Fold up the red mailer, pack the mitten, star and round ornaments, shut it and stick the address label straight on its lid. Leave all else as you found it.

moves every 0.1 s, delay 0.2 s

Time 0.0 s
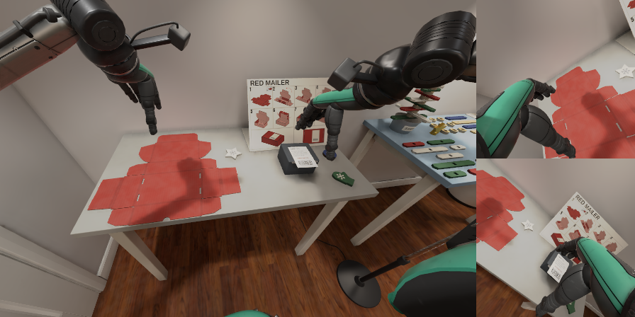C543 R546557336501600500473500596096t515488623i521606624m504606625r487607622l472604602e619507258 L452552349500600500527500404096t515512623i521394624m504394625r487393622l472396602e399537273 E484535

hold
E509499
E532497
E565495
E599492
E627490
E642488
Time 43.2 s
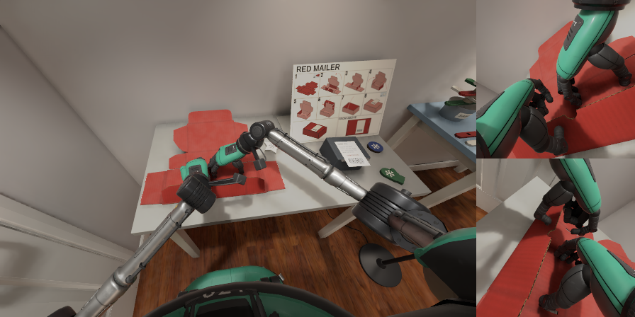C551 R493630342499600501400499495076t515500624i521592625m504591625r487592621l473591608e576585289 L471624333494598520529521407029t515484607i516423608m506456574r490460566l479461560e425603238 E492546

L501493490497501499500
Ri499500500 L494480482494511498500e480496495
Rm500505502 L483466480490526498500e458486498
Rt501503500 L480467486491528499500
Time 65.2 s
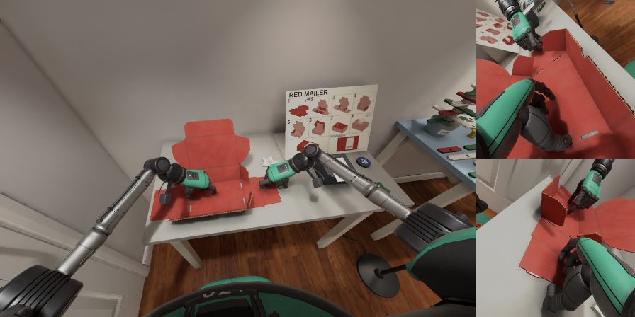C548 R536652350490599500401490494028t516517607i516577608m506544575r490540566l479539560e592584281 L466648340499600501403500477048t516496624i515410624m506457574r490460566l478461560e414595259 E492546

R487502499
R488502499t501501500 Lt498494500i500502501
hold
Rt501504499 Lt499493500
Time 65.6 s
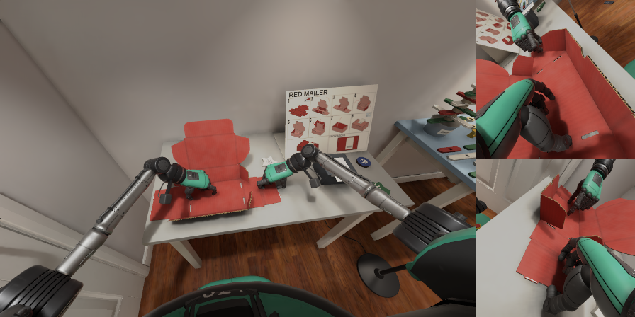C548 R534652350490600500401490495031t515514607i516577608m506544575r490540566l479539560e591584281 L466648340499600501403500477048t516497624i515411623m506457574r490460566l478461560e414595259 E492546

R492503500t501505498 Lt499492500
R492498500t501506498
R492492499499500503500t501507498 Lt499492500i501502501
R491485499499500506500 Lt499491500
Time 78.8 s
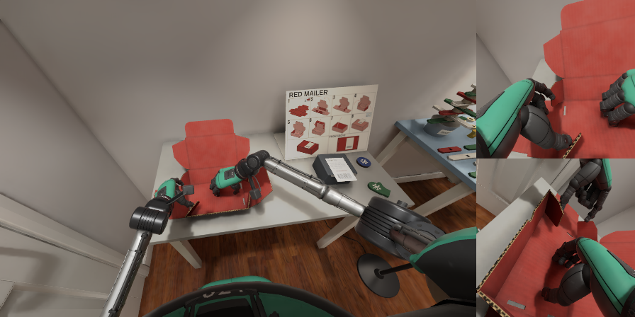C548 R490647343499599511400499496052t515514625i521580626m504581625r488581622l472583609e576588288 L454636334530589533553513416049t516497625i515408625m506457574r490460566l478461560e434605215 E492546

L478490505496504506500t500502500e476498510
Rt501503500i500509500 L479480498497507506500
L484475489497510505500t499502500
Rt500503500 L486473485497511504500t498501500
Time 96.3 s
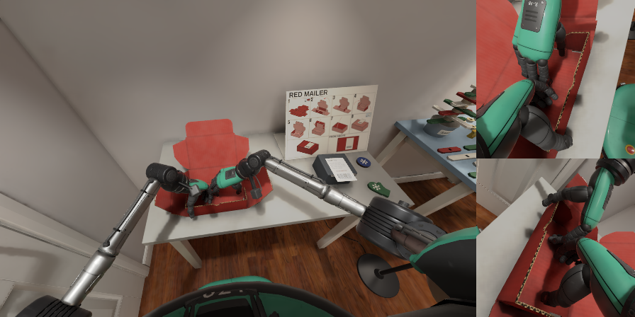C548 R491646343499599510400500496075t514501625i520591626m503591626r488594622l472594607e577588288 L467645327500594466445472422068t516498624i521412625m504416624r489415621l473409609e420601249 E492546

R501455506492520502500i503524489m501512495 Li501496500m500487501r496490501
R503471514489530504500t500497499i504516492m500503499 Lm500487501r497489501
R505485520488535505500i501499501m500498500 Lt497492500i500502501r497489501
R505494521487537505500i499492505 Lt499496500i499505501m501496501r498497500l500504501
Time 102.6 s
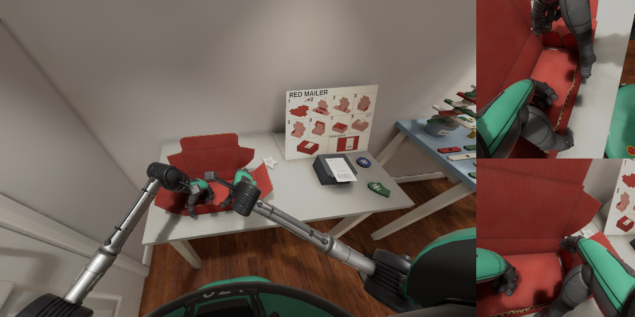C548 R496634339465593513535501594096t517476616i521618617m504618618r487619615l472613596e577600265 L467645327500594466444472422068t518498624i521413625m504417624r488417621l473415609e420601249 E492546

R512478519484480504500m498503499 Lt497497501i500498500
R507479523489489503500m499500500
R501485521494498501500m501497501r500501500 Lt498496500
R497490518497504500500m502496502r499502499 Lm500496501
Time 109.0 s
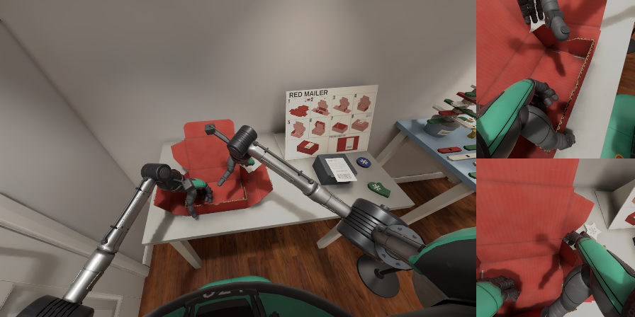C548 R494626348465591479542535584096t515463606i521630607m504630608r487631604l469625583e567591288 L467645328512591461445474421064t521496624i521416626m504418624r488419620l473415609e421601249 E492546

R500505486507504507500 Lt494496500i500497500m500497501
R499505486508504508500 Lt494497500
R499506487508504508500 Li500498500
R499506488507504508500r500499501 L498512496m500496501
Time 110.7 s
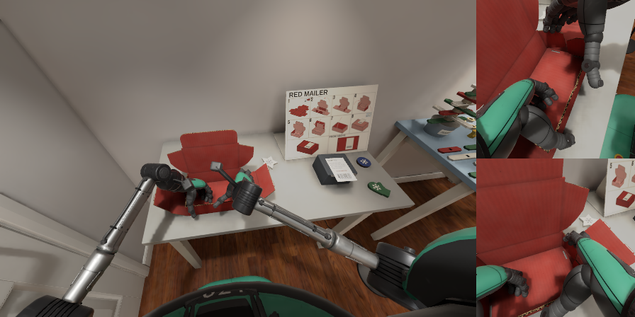C548 R492633338452586519553511584096t515463606i521630607m504630608r488631604l469625583e576599267 L467645327512591461444474421067t521497624i521414626m504417624r488420620l473415609e421601249 E492546

R494511503508506495500
Rr497497502
hold
R499503502t500501501r498497503
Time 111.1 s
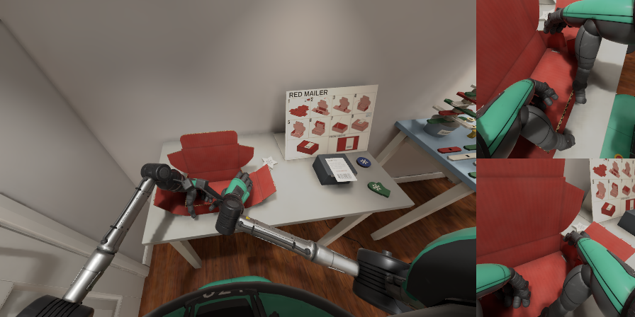C548 R490638339464585538562491578096t515463606i521630607m504630608r487632603l469625583e569602266 L467645327512591461444473421068t520498624i521412626m504418624r488420620l473415609e421601249 E492546

Rr498497503
R497503501498502501500r498496503
R494504499498503501500
R493505499497503502500
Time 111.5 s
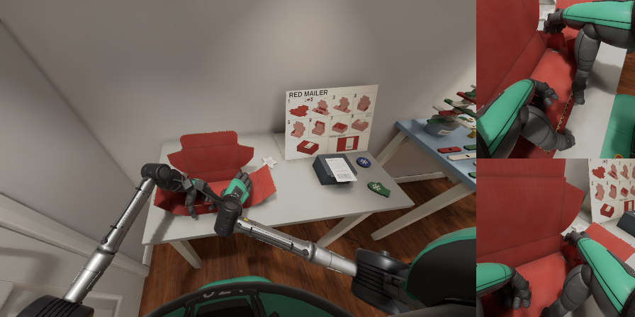C548 R490638339465585539562490578096t515464606i521630607m504630608r487632604l469625583e569602266 L467645328512591461444473421069t520499624i521412626m504418624r488420620l473415609e421601249 E492546

R494505499497503502500
R496505500497503502500
R497506501497502502500
R498506502497501502500t502500500r498496503
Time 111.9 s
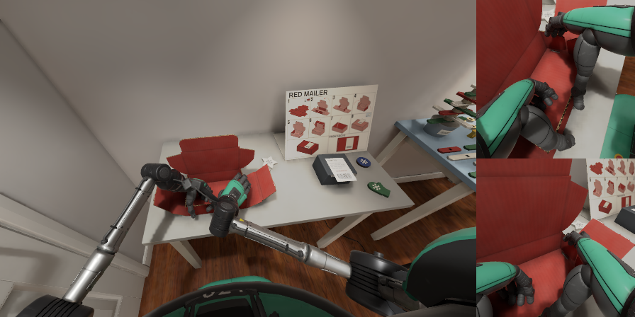C548 R488639338465585539565493575096t514464606i521630607m504630608r487631604l469625583e566603266 L467645328512591461444473421069t520499624i521412626m504418624r488420620l473415609e421601249 E492546

R498506502497501502500t503500500
R498506502497501502500
Rr497495505
Rr496494505
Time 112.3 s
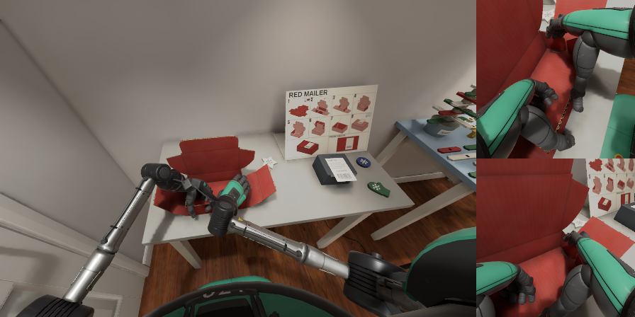C548 R488639338465586538567495574096t514463606i521630607m504630608r489632603l469625583e565603266 L467645328512591461444473421069t520499624i521412626m504417624r488420620l473415609e421601250 E492546

hold
Rt503501501r496493505 Li500499500
R499506503r495493505 L498510496t495498500m500495501r499496502l500499500
Rr495492506 L497508496i500498500m500493501r499492502l500496500
L495502494t495499500i500497500m500492501r499490502l500495500
Rr495492506 L492494492m500492501r499489501l500494499
L490479492r499490501l500496499
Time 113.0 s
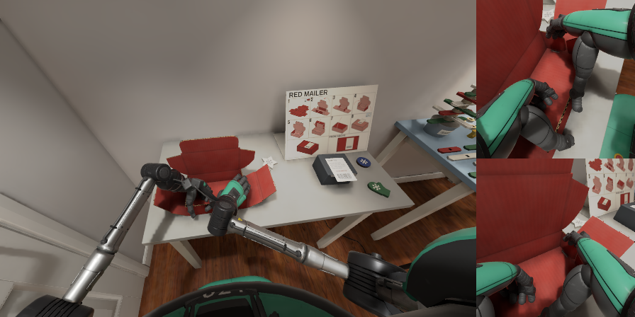C548 R488639338465586538567494574096t515463606i521630607m504630608r489632603l469625583e565603265 L467644327512591461444473421069t519498624i521411626m504416624r488419620l472414609e421601249 E492546

R499507502r494492506 L488462495e492497501
L481455496503502499500r500499500e488496497
Rt499500500 L473458496510504498500r500502500
Rr496495503 L459470496519506497500m500501500
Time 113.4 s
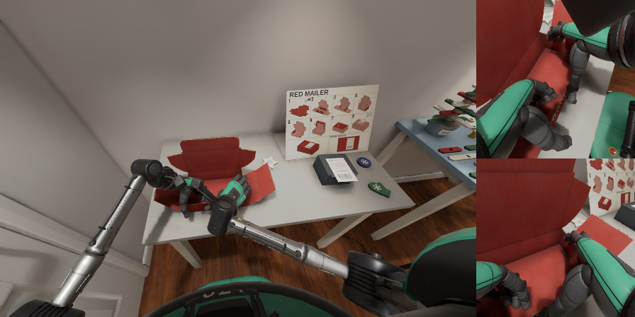C549 R488640338465586538567495574096t517464606i521630607m504630608r487629606l469625583e565603265 L463636324512590458444471422074t515498624i521409626m504408625r487406622l472407608e418600247 E492546

Rt498500500 L448482497527508496500
Rr497496502 L442490498531509495500e479493448
L440493499533510495500e489493450
Rr497497502 L440494500534510495500e496495457
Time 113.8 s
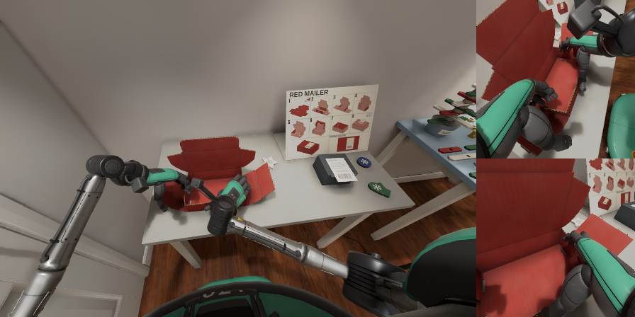C549 R488640338465586538567495574096t516463606i521630607m504630608r487629606l469625583e565603265 L448623323513597480437493422074t515498624i521409626m504409625r487408622l472407608e408598237 E492546

L440495500533509496500e502497468
Rt499500500r498497502l500500501 L457497500523505498500
Rr498497503 L480499501
Rr498498502 L496500501502500500500
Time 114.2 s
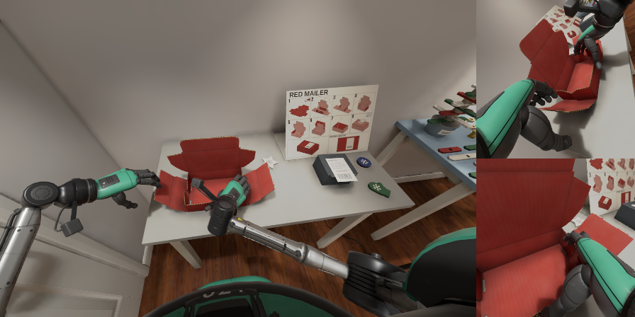C549 R488640338465586537567495574096t515464606i521630607m504630608r486629605l469625583e565603265 L424620325521595523428531438073t515498624i521409626m504409625r487408622l472407608e406596220 E492546

hold
hold
hold
Rr499498502
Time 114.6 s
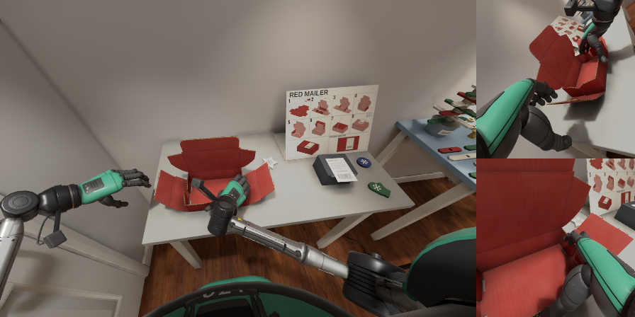C549 R488640338465586537567495574096t515464606i521630607m504630608r487630605l470624584e565603265 L419620325522592532428537442073t515498624i521409626m504409625r487408622l472407608e407596218 E492546

Rt501500500l499501498 L500501500
L500500499
Rl499502498
hold
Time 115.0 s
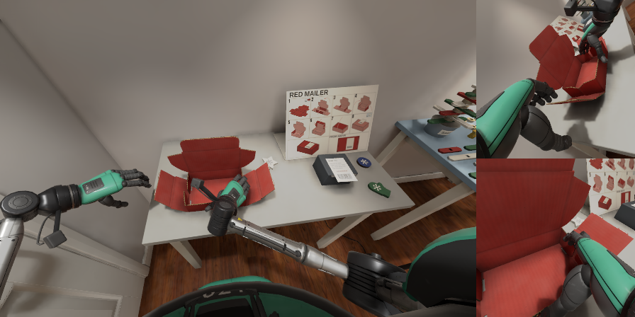C549 R488640338465586537567495574096t515464606i521630607m504630608r487631605l470624584e565603265 L419620325522592532428537442073t515498624i521409626m504409625r487408622l472407608e407596218 E492546

hold
hold
Rl501500501
L502500501500501501500t500497501m500502500r500501500l500501501
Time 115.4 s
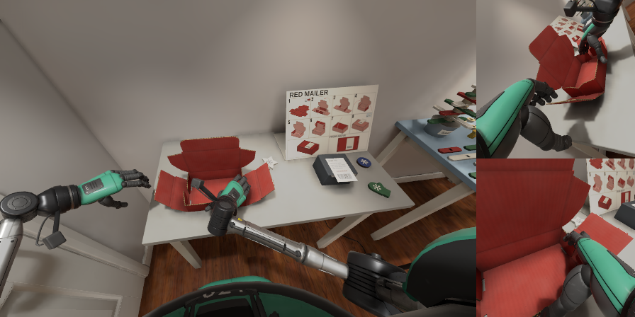C549 R488640338465586537567495574096t515464606i521630607m504630608r488631605l469626582e565603265 L419620324522592532428537442073t515498624i521409626m504409625r487408622l472407608e407596218 E492546

L519496507497508506500t500491501i500506500m500507500r500507500l500507501
Rr498498502 L542491516494517512500t500488500i500511500m500512500r500512500l500511501
L556488521492522516500i500511500m500511500r500511500l500506500
Rl499501498 L558488522492523517500t500499500i500504500m500505500r500505500l500505500
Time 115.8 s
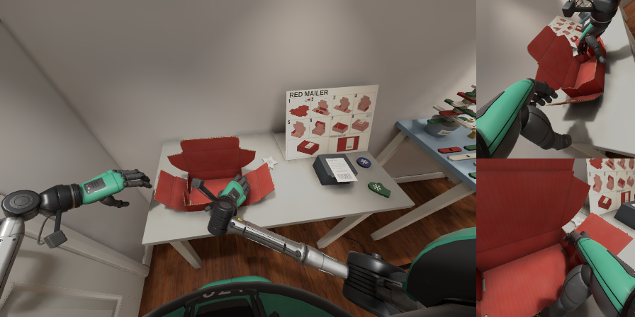C548 R488640338465586537567495574096t515464606i521630607m504630608r488631605l470624584e565603265 L422619325521593530424534445068t515494625i521410626m504412626r487410622l472410609e405596220 E492546

L558491520492522516500t500498500i500504500m500502500r500503500
Rl499502498 L559495519493520514500t500495499m500502499
Rl500501498 L558507516495513509500t500500499i500501500m500501500e526502547
Rl499502498 L555519513498506504500t500499500i500501500e531508528
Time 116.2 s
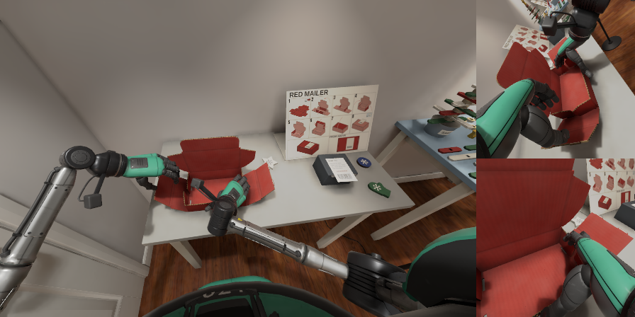C549 R488640338465586537567495574096t515464606i521630607m504630608r488631604l470624585e565603265 L444615333505599515405509469051t515487625i521420626m504421626r487421622l472419609e401592244 E492546

L544531508
Rr498497502l500500501 L531537506
L516541504
Rt499500499 L506542503
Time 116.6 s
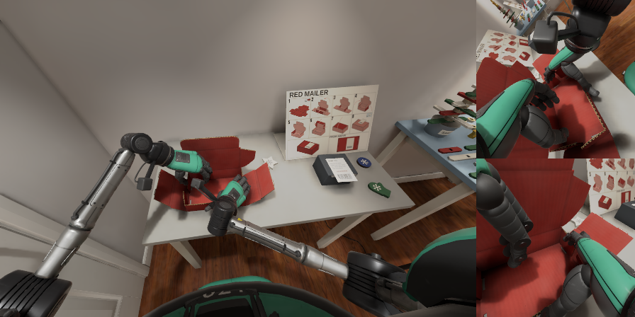C549 R488640338465586537567495574096t515464606i521630607m504630608r488631604l469626582e565603265 L466622338497600510402499481047t515485624i521422626m504422626r487422622l472420609e412594257 E492546

Rt499500500 L500543502501500500500
Rl500501499 L499541501
L499532500
L499521500
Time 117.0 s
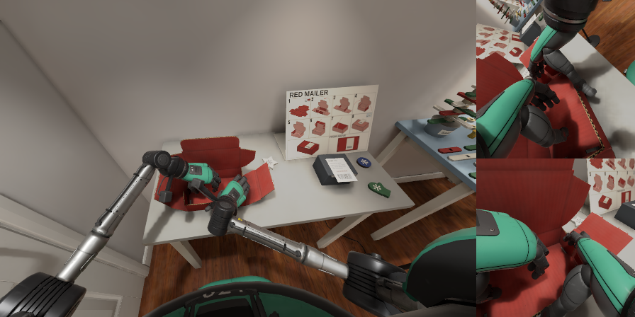C549 R488640338465586537567496574096t515463605i521630607m504630608r488631604l470624584e565603265 L470639339498599510402500481046t515484624i521423626m504422626r487422622l472420609e416597256 E492546

Rt501500500 L500514501
Rr497497502 L499514501i500499500
L498515500
Li499496500
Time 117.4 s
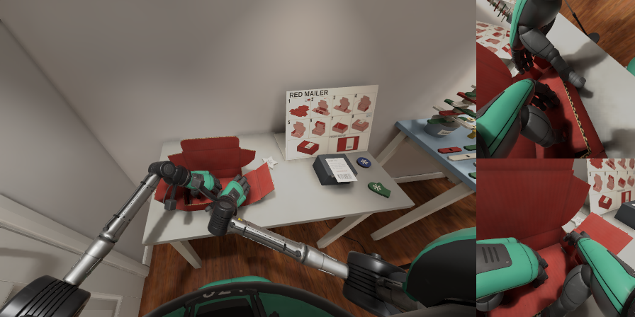C548 R488640338464586537567496574096t514464606i521630607m504630608r488631604l469625583e565603265 L471647339499599511402501481045t515484624i521425625m504422626r487422622l472420609e418598255 E492546

hold
Rr500498501
Rr502501499 Li500495501
Rr502502499
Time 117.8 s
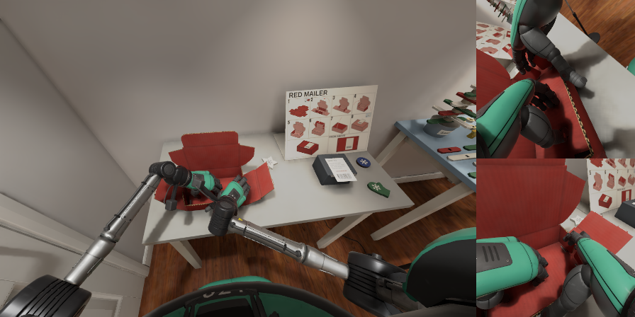C548 R488641338464586537567496574096t515463606i521630607m504630608r485629606l469625583e565603265 L471648340498599511402501481046t514485624i521425624m504422626r487422622l472420609e418598256 E492546

Rr502502499 Lt501499501i499494502
hold
Li499493502
R499500503500500499500
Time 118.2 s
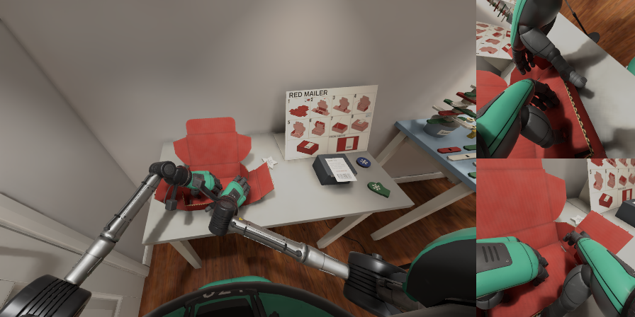C548 R488641338463586536567497574096t515463606i521630607m504630608r487630605l469625583e565603265 L471648340498599511402500481046t515485624i521425624m504422626r487422622l472420609e418598256 E492546

R500499502501501496500 Li500492501
R499499503500499494500 Li500491501
R496501505496492495500 Lt502499500
R492504507492485498500 Li499490501
